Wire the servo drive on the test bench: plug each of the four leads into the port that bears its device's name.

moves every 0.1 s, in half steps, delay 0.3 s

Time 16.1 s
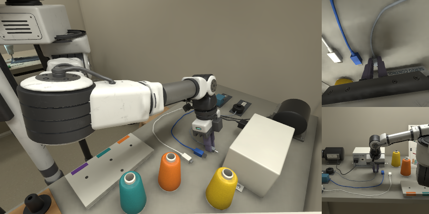C534 R545606345523595481563500577013e464532298

R537448523500506500500
R557464534500512500500
R559480526500510500500
R546490508498506500500
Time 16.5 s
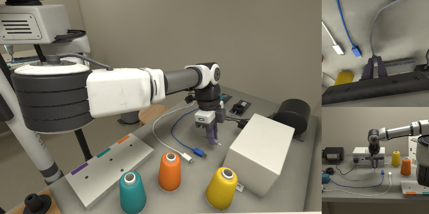C534 R548596347523595481565499576013e467527300

R528494495
R514498493
R506500496
R502500498
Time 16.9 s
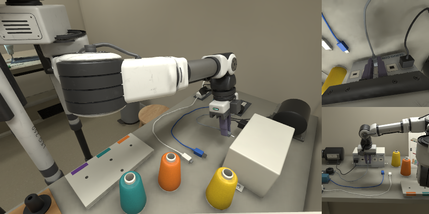C534 R558593350522595479569500573013e476526306

hold
hold
R502500500502500500500
R504500498
R504500496
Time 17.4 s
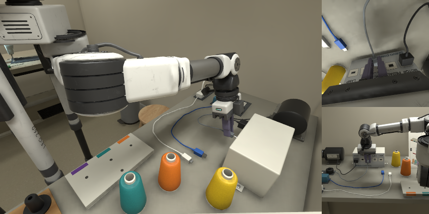C534 R559593349522595479569500573013e476527306

R504500496
R506500494
R508500494
R510500492
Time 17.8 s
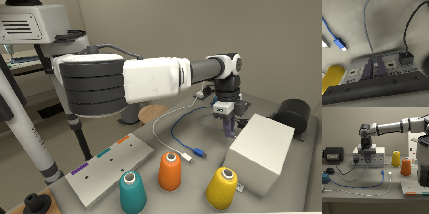C534 R560593348522596480569499573013e476527306

R510500492
R510500490
R510500490
R512500488
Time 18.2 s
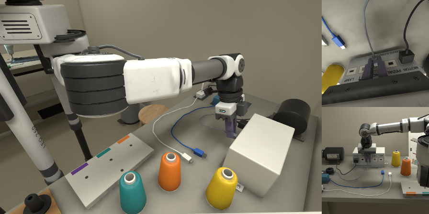C534 R561593347522596480569500573013e476527306

R515500485
R517500485
R515500485
R519500483
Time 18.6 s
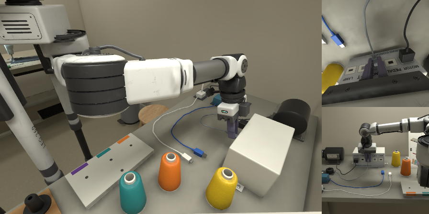C534 R563593346521596481568500573013e477528306

R523500479
R525502477
R502504498500500500500
hold
